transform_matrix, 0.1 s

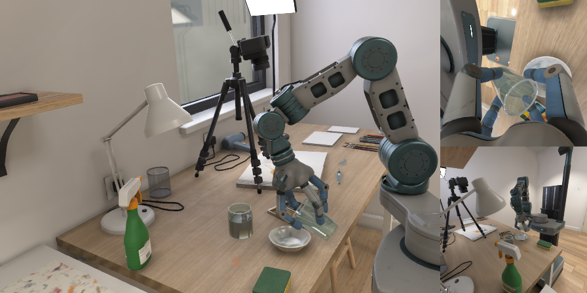R 352 15 97, -39 -8 -92, 78 -56 -28, 64, tips 0 -42 157, 40 0 156, 0 40 156, -43 0 157. Camera 36 843 578, 55 -78 -30, -83 -56 -7
matrix: 0.491 0.779 -0.390 0.352 0.826 -0.559 -0.078 0.015 -0.279 -0.283 -0.918 0.097; gripper: 0.064; thumb: 0.000 -0.042 0.157; index: 0.040 0.000 0.156; middle: 0.000 0.040 0.156; ring: -0.043 0.000 0.157

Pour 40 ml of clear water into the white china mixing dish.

matrix: 0.473 0.761 -0.444 0.353 0.822 -0.563 -0.090 0.016 -0.319 -0.322 -0.891 0.086; gripper: 0.049; thumb: 0.000 -0.021 0.150; index: 0.016 -0.004 0.148; middle: -0.005 0.014 0.147; ring: -0.008 -0.004 0.142
